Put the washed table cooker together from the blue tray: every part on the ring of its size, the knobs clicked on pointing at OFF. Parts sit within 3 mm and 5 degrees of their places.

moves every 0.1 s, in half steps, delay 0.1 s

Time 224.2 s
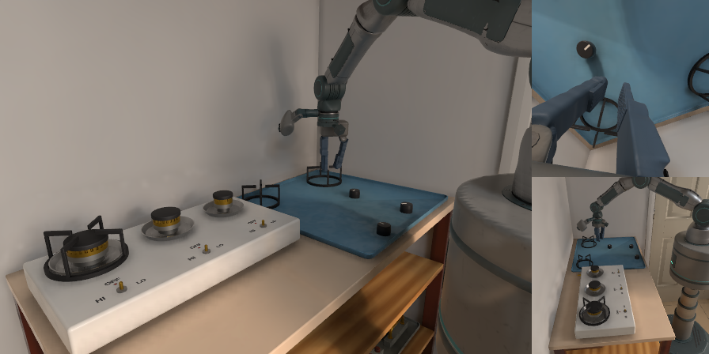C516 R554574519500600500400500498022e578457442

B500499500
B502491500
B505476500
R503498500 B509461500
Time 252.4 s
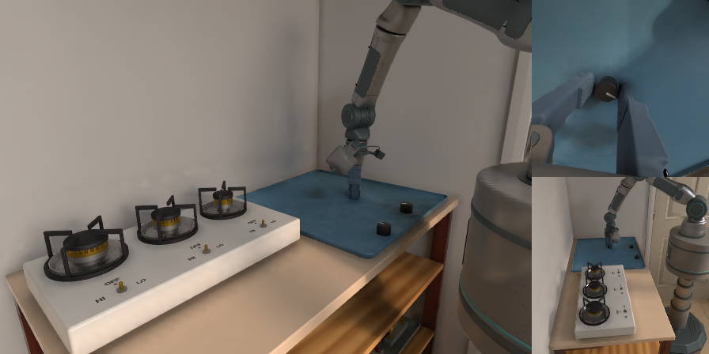C516 R573594505500600500466500406042e592450455

R499498499500500500488
hold
hold
hold
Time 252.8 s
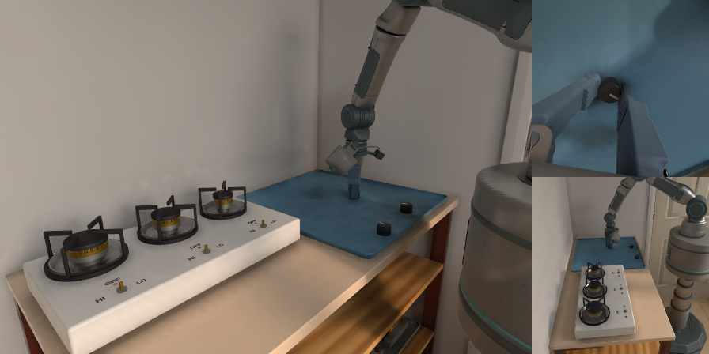C516 R573594505500600500466500406032e592450455

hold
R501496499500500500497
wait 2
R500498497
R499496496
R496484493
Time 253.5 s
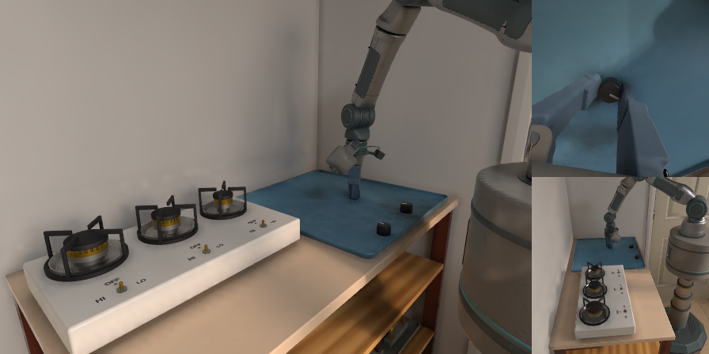C516 R573594505500600500466499406032e592450455

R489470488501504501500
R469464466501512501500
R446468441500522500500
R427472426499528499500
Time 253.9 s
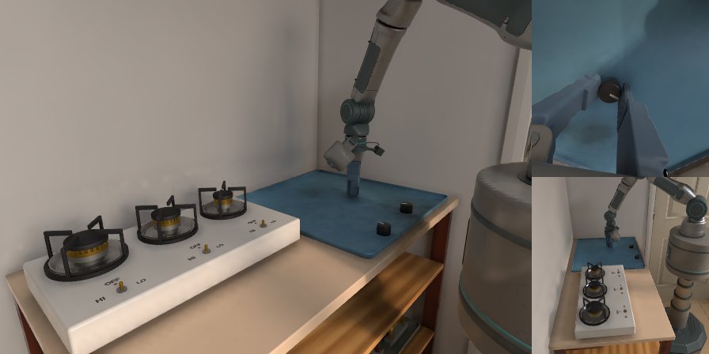C516 R569589501499600500461500408033e589444450

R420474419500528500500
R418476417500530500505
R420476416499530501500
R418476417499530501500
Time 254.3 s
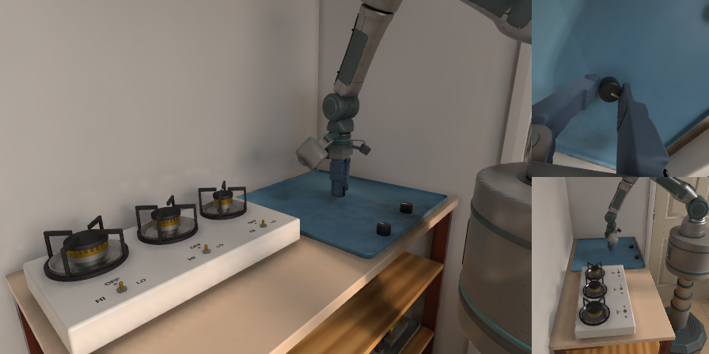C516 R553584484501600501442501419032e578438440

R421478418499530501500
R421478418499530501500
R421478418499530501500
R420476419500530503500
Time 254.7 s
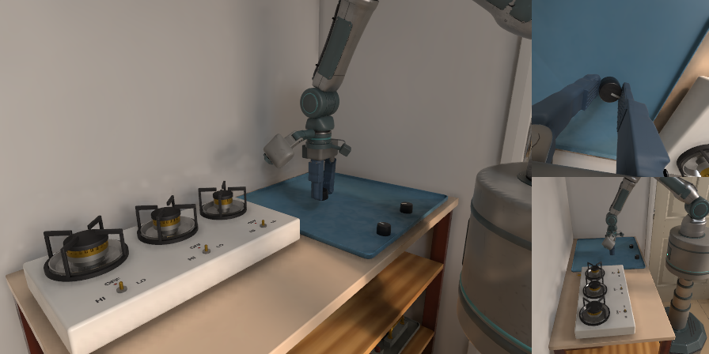C516 R536580467501600500425501433032e569434428

R420474419500530503500
R421476418499530501500
R421476418499530501500
R421476420499530501500
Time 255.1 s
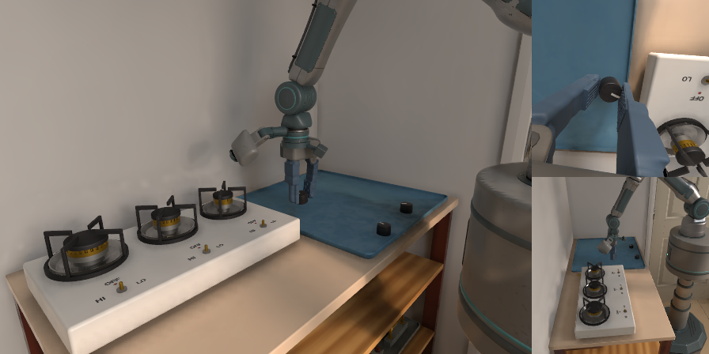C516 R519575450501600501413501451032e561432416

R423476419499530501500
R423480419499530501500
R423484416499530501500
R421490418500530503500
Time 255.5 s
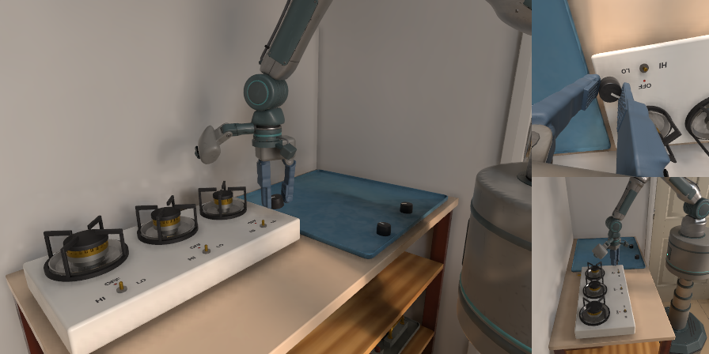C516 R504572436501600500405501469032e555431408

R420494419500530503500
R421498418499530501500
R421498418499530501500
R421498418500530503500
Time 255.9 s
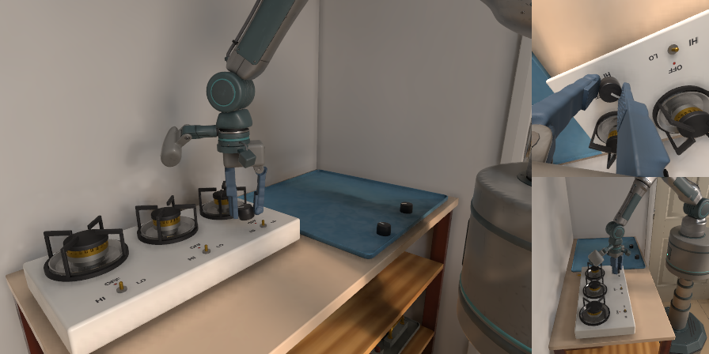C516 R485571417501600500400501494032e545437395

R421498418500530503500
R423498416499530501500
R423498419499530501500
R423498419500530503500
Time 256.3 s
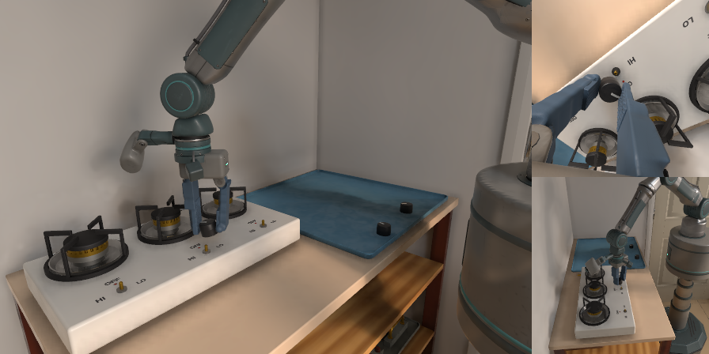C516 R468571399501600500401501516032e538445385

R423498419500530503500
R423498419499530501500
R428498425499528501500
R446498441500522503500
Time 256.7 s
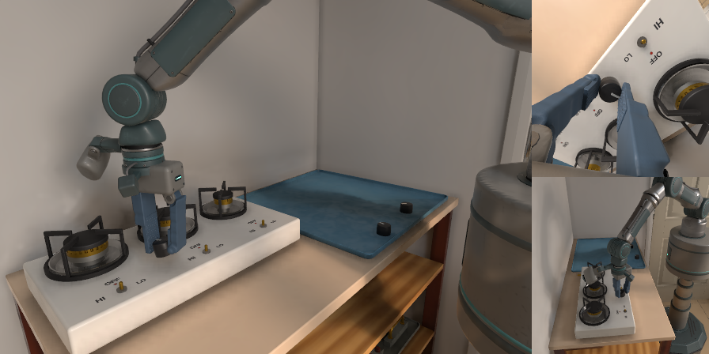C516 R451571383501600500407501537032e531457376

R466498460500514503500
R487496482
R499496496499502501500
hold
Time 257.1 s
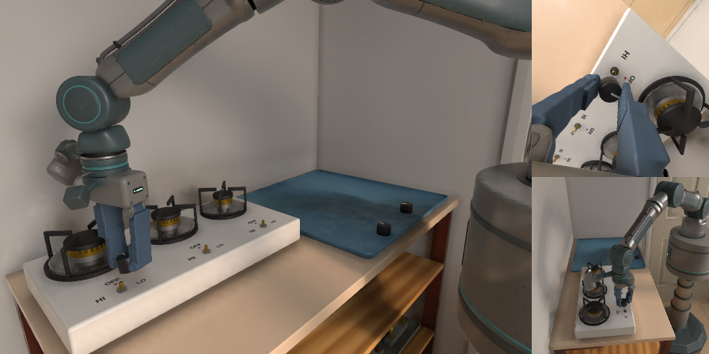C516 R444572376500600500411500545032e529461373

hold
hold
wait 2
R506498500
hold
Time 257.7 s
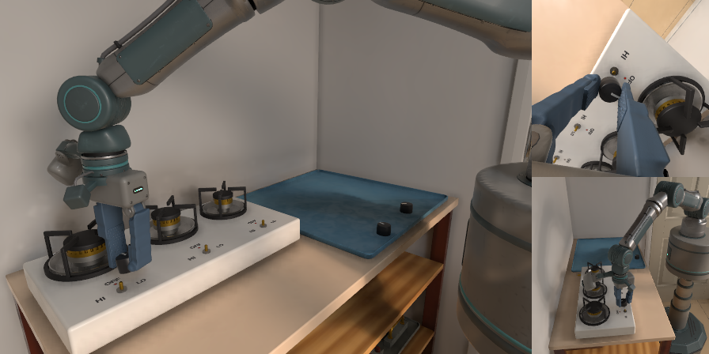C516 R445572376500600500411500545032e529461373

hold
hold
R503496500
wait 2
R499498490500506500500
R497500481500510500500
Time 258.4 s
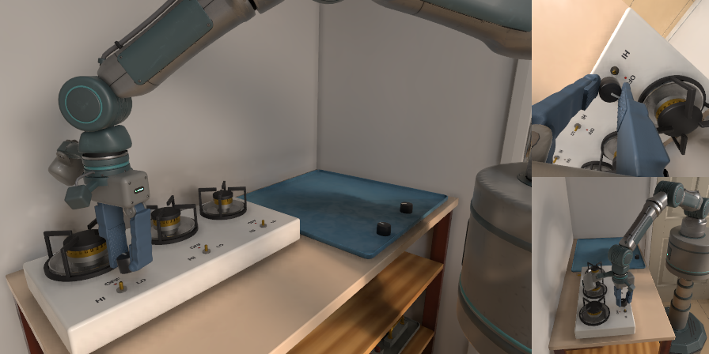C516 R445572376500600500411500546032e529461373

R494506476501512499500
R492510480501510501500
R496514487501506501500
R500514494
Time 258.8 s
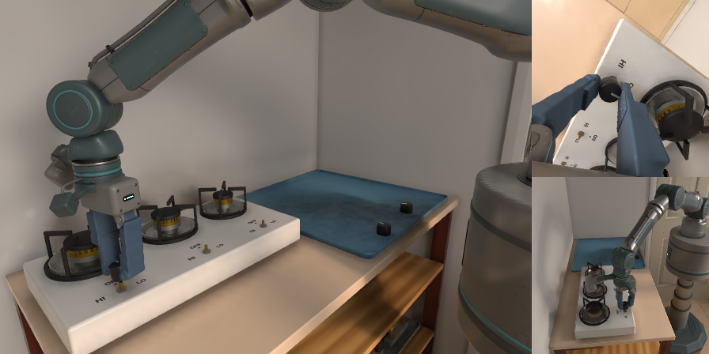C516 R443574372500600501415500553032e527465371

R501508499
R503506500499500501500
hold
hold
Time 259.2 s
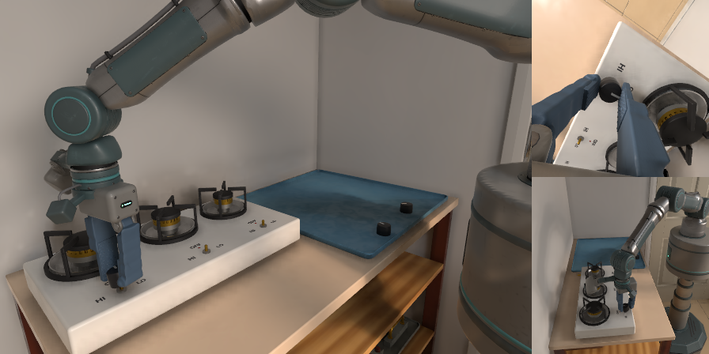C516 R443575371500600500415500553032e527466371

R503506500500500500510
hold
hold
hold
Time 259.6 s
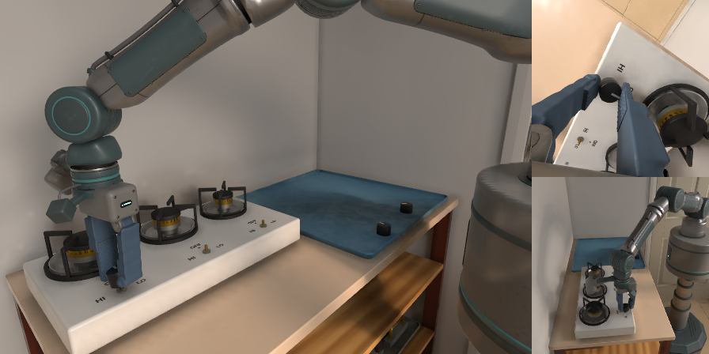C516 R443575371500600499415501553033e527466371

R504496502501500501500
R504496502
R501498501
hold
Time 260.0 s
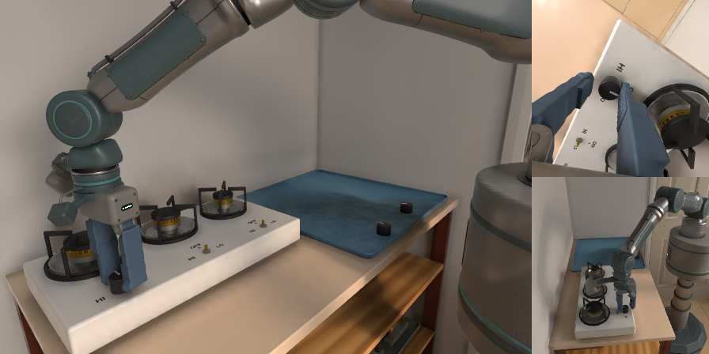C516 R443576372500600500415500553042e527466371

hold
hold
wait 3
R504502499
R506506497500500500460
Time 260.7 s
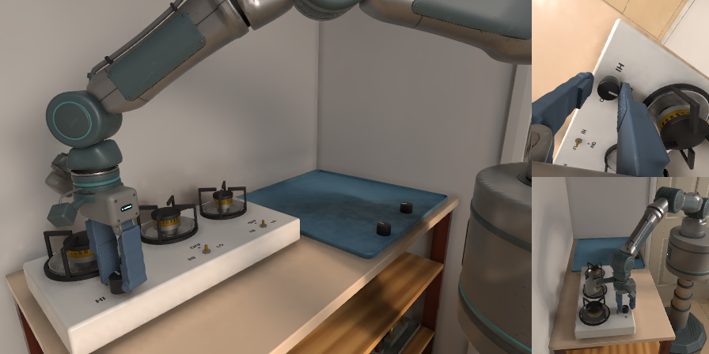C516 R442577372500600500415500553042e527467371

R507504496500500500460
R506500497500500500460
R504496499500500500460
hold
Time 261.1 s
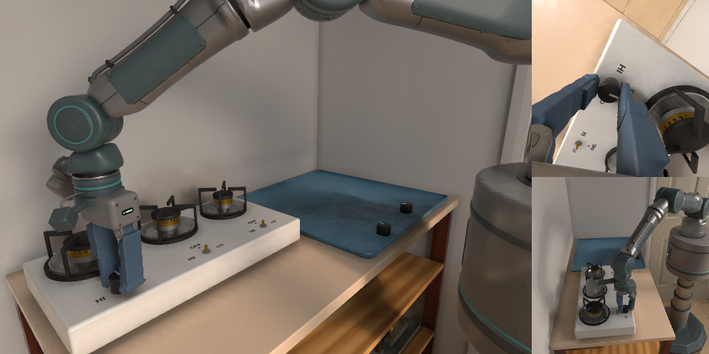C516 R443578372500600500415500553032e527467371

hold
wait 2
R503504500
R503512500
R503520500
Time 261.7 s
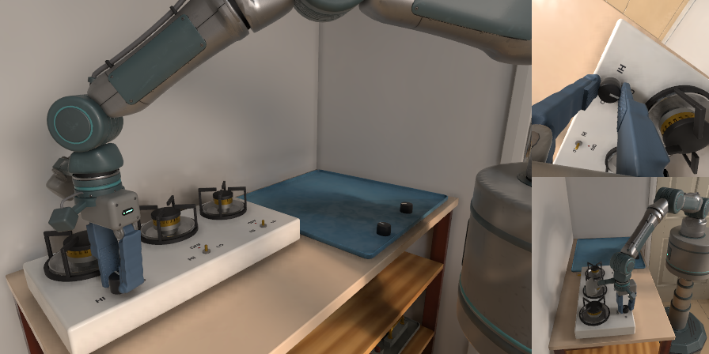C516 R443578372501600500415501553032e526468371

R503526500
R503528500
hold
hold
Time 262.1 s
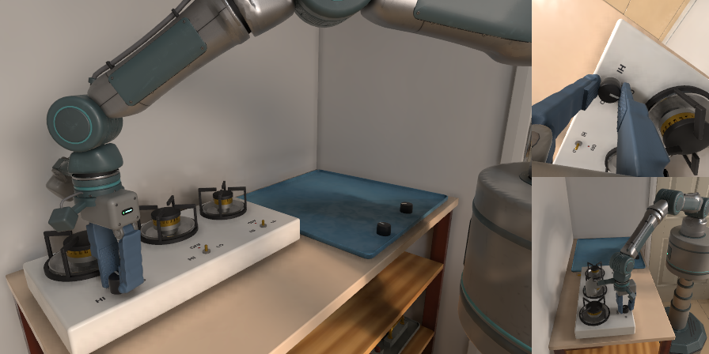C516 R443578372501600499415501553032e526470371

R503520500
R504512499
R504504499
R504496499
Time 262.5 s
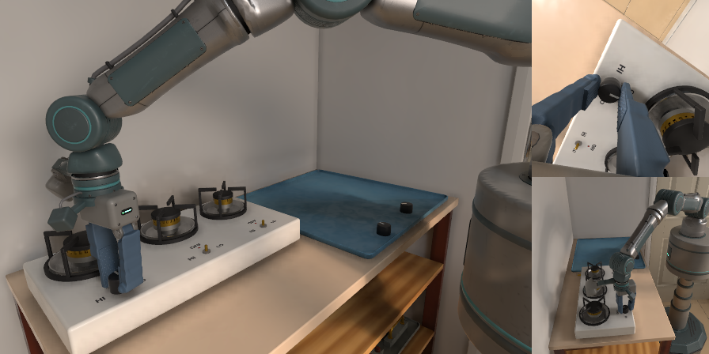C516 R443578372501600500415501553032e526469371

R504494499
hold
hold
hold
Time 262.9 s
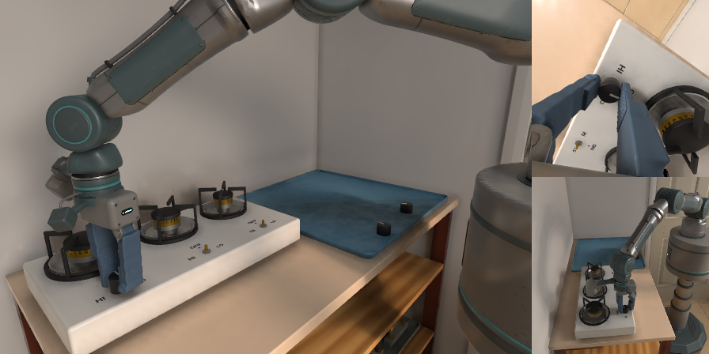C516 R443578371501600500415500553032e527467371

hold
hold
R504494499
hold
hold
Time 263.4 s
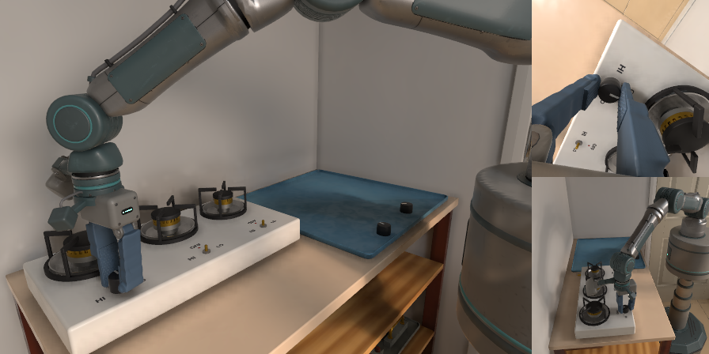C516 R443577371500600500415500553032e527467371

hold
R503498500500500500510
hold
hold
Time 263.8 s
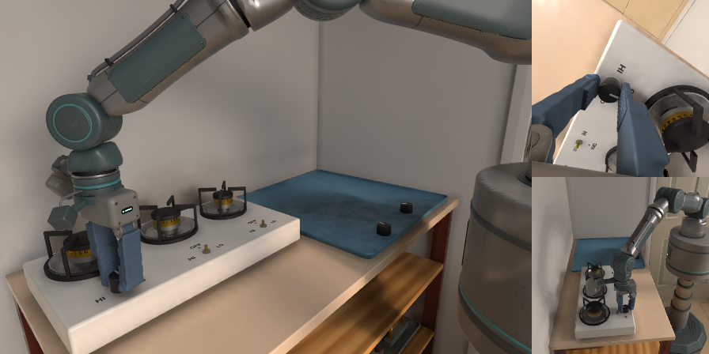C516 R443577372501600500415500553042e527467371

hold
hold
R503492500
R501490501
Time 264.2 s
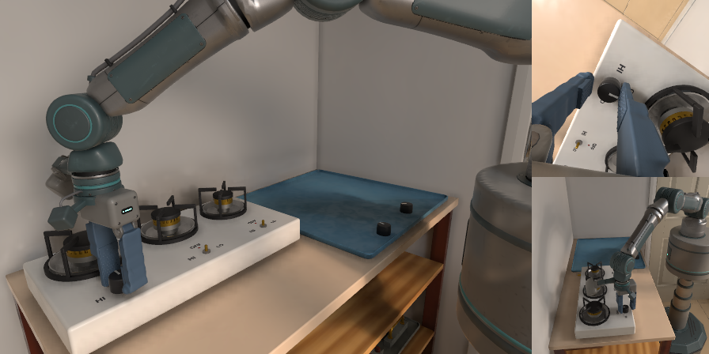C516 R443577372501600500415500553042e527467371

R501490501
R501494501
hold
hold
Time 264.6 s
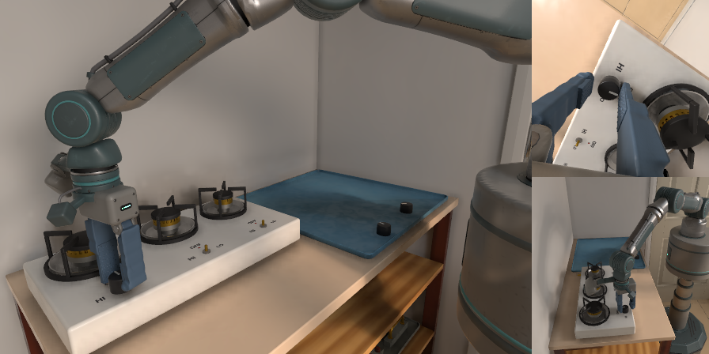C516 R442576372501600500415501553042e527467371

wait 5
R506502497
R507506496501500501460
R507506496501500501460
R504500499500500500461
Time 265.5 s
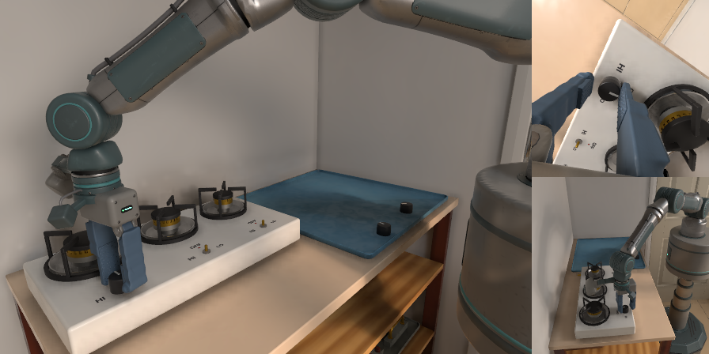C516 R443578372500600500415500553033e527467371

hold
hold
hold
R504506499
R504516499
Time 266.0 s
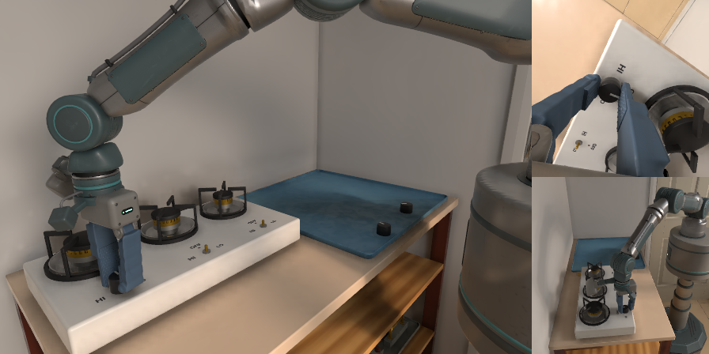C516 R443578372500600500415500553032e527467371

R504524499
R504532499
R504534499
hold
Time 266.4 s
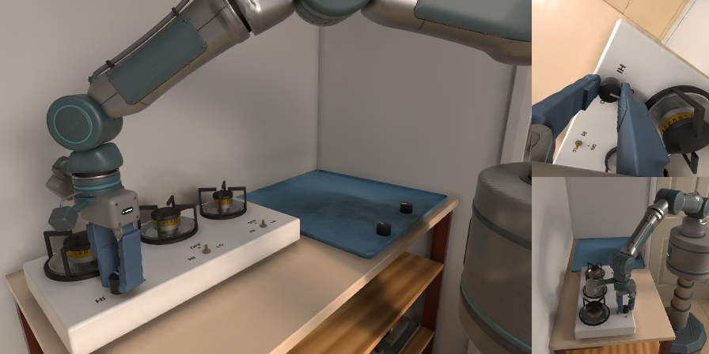C516 R443578372501600500415501553032e526469371

hold
R504522499
R504512499
R504504499
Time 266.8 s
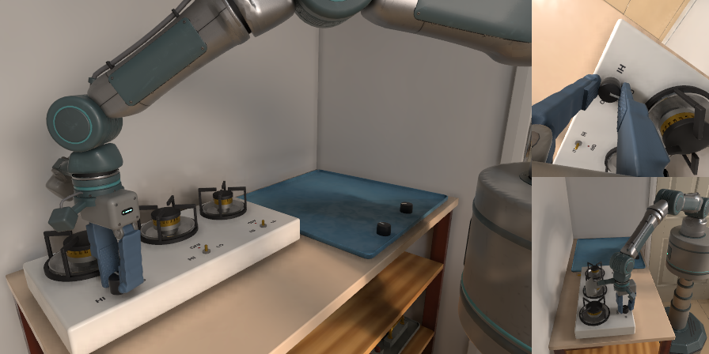C516 R443578372501600500415501553032e526469371

R504494499
R504492499
hold
hold
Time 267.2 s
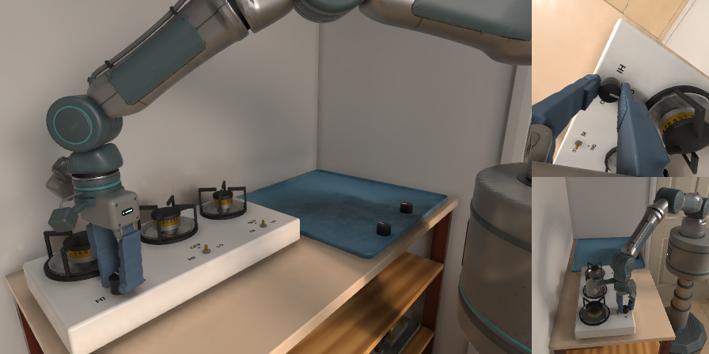C516 R443578372500600500415500553032e527467371

R504494499501506501500
R506494500500510500500
hold
hold
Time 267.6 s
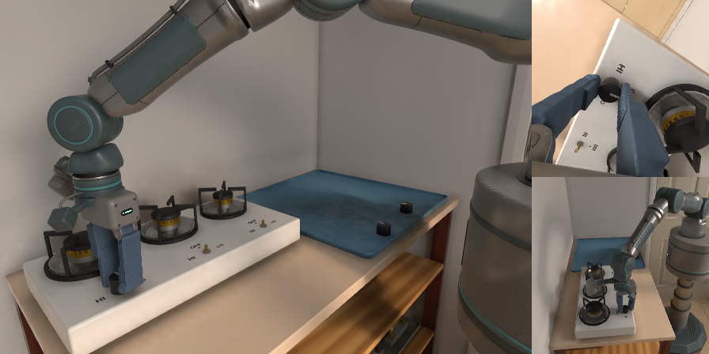C516 R443578372500600500417500556032e527467371

R504496499500502500500
hold
hold
R504496499500500500512
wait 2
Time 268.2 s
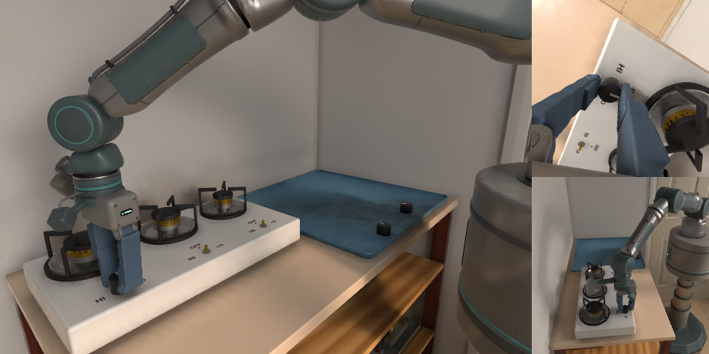C516 R443578372500600500417500557032e527467371

hold
hold
hold
R503484500
R503466503
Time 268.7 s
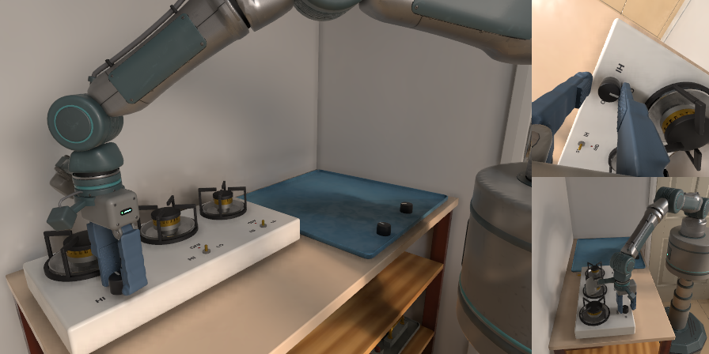C516 R443577372500600500418500557044e527466371

R507442505
R518434511499496501500
R544452522499488501500
R572480537499480501500
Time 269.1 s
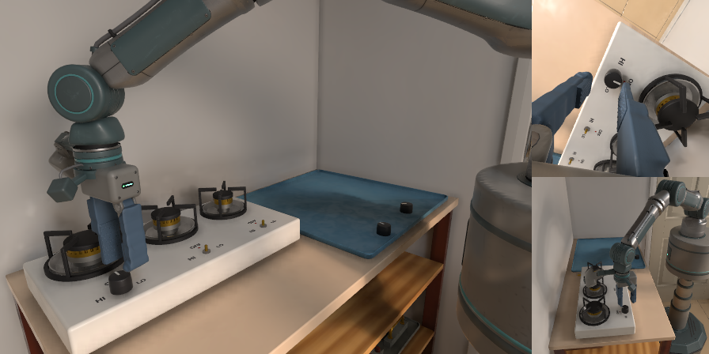C516 R446566374499600500415500553044e531456373

R592500546499474501500
R601508551496472501500
R605512552497472500500
R605512552497472500500
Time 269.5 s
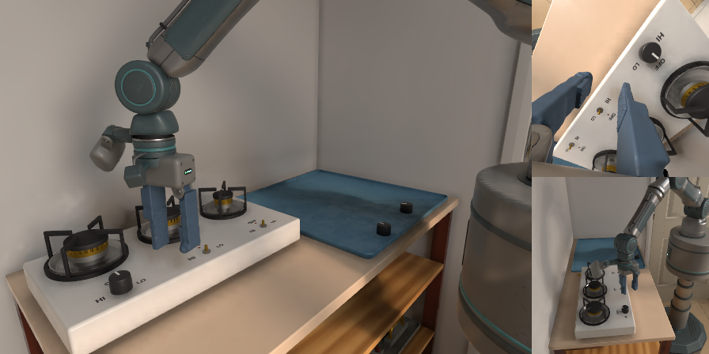C516 R464568383498600497408500538044e537444377

R604510551497470500500
R603510552497470500500
R604512554497470500500
R605512552496472498500
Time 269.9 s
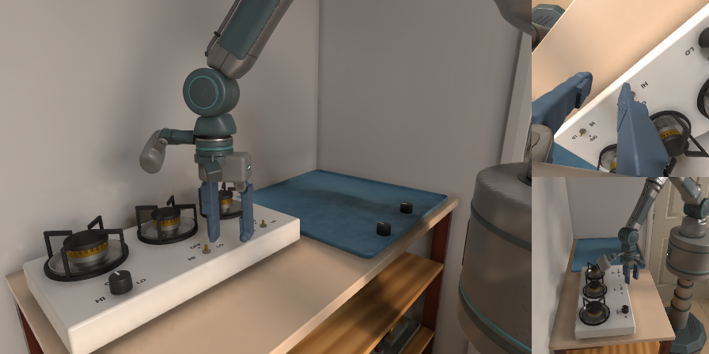C516 R487571396498600495401499515044e547432387

R605512552496472498500
R604512551496472498500
R604512551497470500500
R605512552499470499500
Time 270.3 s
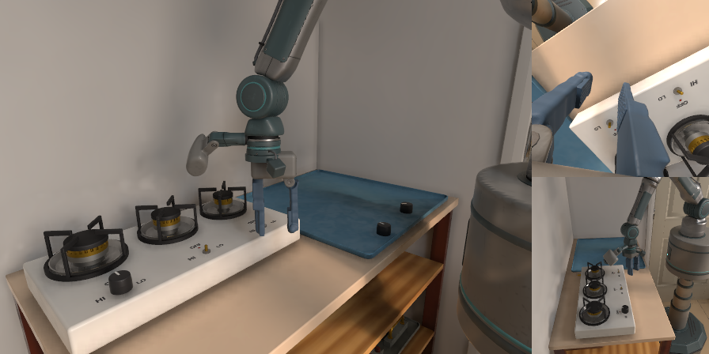C516 R509574406500600491400499494044e554427396

R605512552497470497500
R605512552497470497500
R605512552497472497500
R605512552497472497500
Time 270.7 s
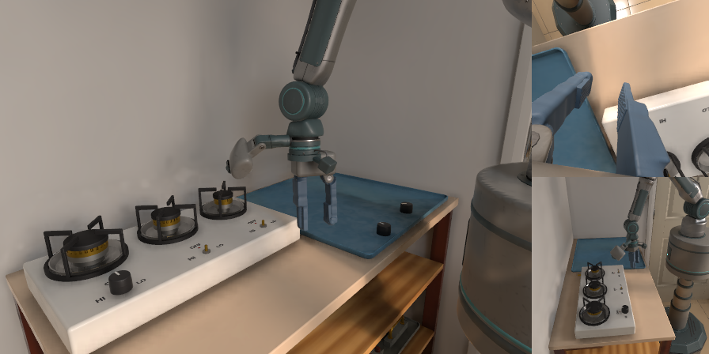C516 R530577417502599489404499473044e562425406

R605512552497470497500
R607512554497470497500
R607512554497470497500
R607512554497470497500
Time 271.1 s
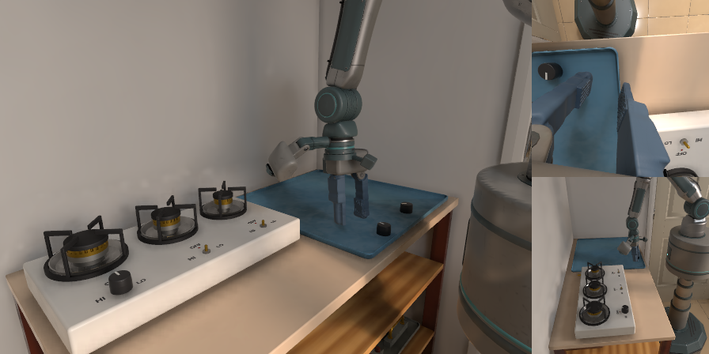C516 R552579428506599487411499454044e570425418

R604512551499472496500
R597510549499474496500
R576508538499480496500
R551504526500486497500
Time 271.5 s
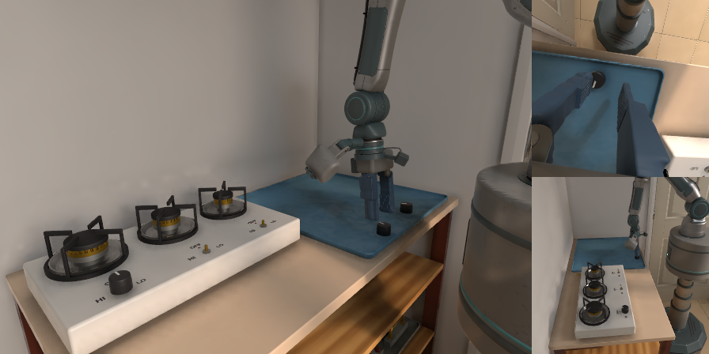C516 R571582438509599486421499438044e580426429

R524502511
hold
R500498500
R500498500
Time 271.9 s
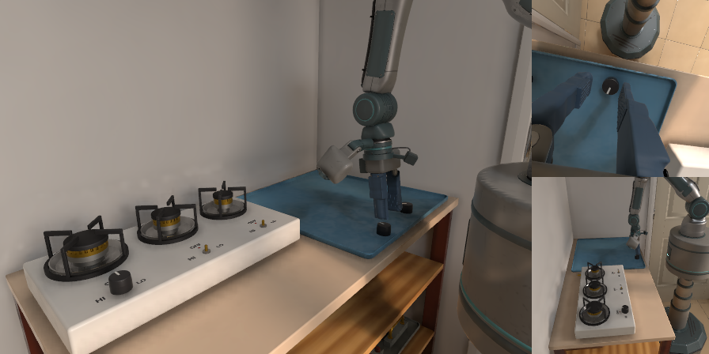C516 R574582440510599487423499436044e581426430

hold
hold
R499500499
R499500499500498500500
R499500499
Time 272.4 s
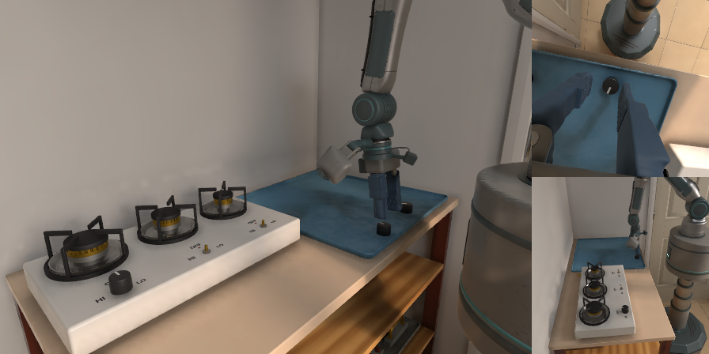C516 R574583440511599487423500436044e580427430

R501498499500500500500
R501498499
hold
R501506499
